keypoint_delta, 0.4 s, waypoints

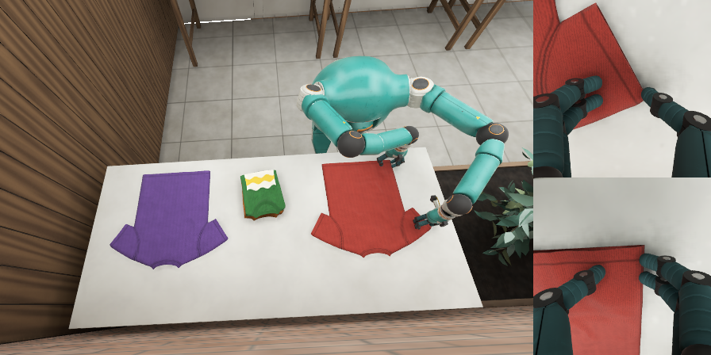R 534 1144 612, 1 100 -1, 100 -1 5, 38, tips 0 -28 145, 12 27 147, -12 27 147. L 637 1143 314, -1 100 -2, 100 1 4, 43, tips 0 31 145, 12 -30 146, -12 -30 146. Base. Camera 1963, -3 90 43, 100 4 0

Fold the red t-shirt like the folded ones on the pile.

R501502499494500501502500503t500500500i500500500m500500500 L500504500504500500496500500t500500500i500499500m500499500 B500500500
